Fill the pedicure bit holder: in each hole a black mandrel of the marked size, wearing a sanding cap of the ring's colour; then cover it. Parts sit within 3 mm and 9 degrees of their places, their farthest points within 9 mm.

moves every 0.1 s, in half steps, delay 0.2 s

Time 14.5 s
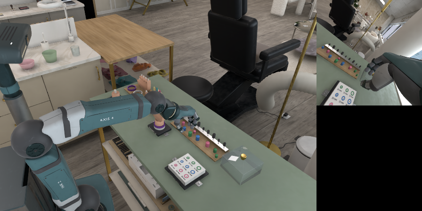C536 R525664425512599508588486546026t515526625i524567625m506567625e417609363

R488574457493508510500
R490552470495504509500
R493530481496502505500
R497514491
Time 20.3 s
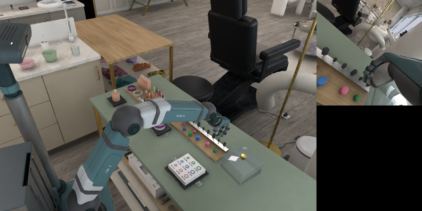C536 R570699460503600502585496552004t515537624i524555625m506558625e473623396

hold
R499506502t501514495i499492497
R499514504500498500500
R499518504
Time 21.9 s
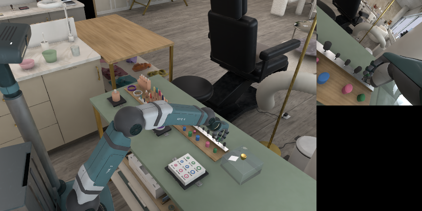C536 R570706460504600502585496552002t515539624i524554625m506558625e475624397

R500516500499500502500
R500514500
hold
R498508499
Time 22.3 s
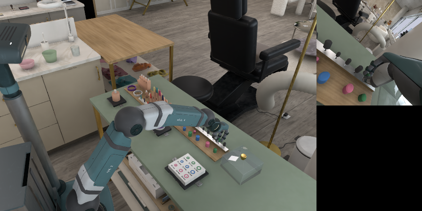C536 R570707460504600502585495552002t515539624i524554625m506558625e475625397

R498486499
R495460496
R476440482m500491495
R448440466
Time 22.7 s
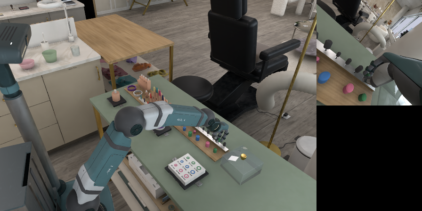C536 R570706460503600502585496552002t515539624i524554625m506558626e474624397

R428458454
R417478448
R414490445
R413496443499502502500
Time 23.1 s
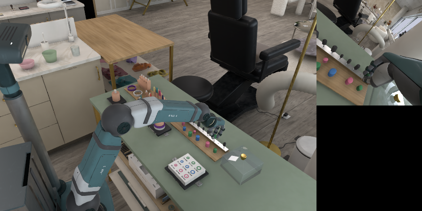C536 R559695453504600502585495552002t515539624i524554625m506558625e461614388

R413500443
R414502445
R426504453
R442506462
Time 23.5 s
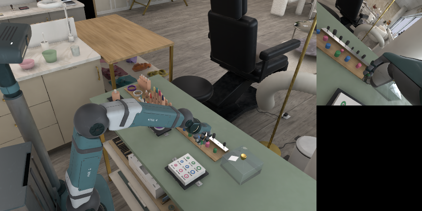C536 R541695441504600503586495552002t515539624i524554625m506558625e444609378

R463508477
R481508488
R493506496
R499504498
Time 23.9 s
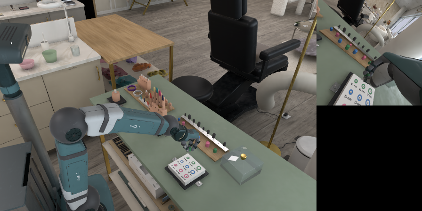C536 R530696434504600502586496551002t515539624i524554625m506558625e437607374

hold
hold
hold
hold
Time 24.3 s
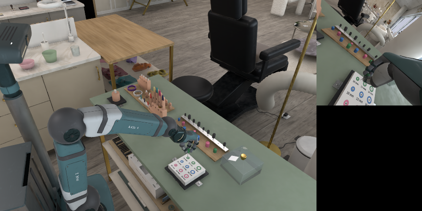C536 R530697434503600502586496551002t515539624i524554625m506558625e437607373

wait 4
R502510507503500497500
R503518511504500495500
R503520509503500497500
R501518504t500512496
R499516502
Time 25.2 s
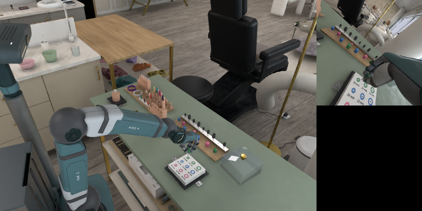C536 R530699435505600504585494552002t515539624i524554625m506558625e438607374

R500514500
R500514500
R500514500
R498514499
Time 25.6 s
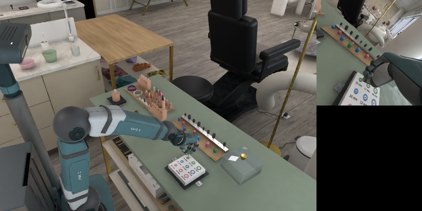C536 R530702435505600504586493551003t515538624i524554625m506558625e440608375

R499514498
R501512498
R500508500
hold
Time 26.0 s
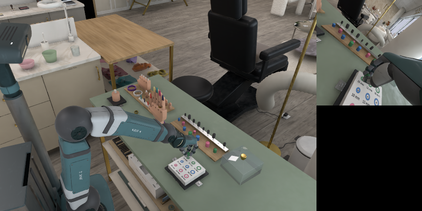C536 R530705435505600504586493551003t515538624i524554625m506558625e441608376

hold
hold
R500500500t500507498i499497499m500495498
Rt500501500i500499500m500499500
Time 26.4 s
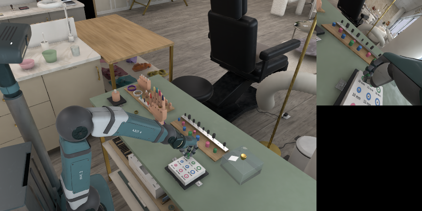C536 R530705435506600504585493551003t515538624i524554625m506558625e441608376

Rt500498500i500502500m500502500
R500496500t500496500i500504500m500504500
R502480509500498500500t500491500i501511500m500509500
R505462525500494500500t500491500i499512500m500509500
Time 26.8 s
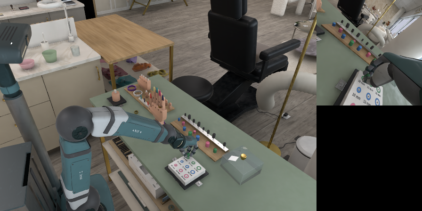C536 R530705435505600504586493551006t515536624i525555626m506559625e441608376

R510466557500490500500t500495500i499507500m500504500
R518482587499486502500
R519496604499484502500m500498500
R519500606499484502500
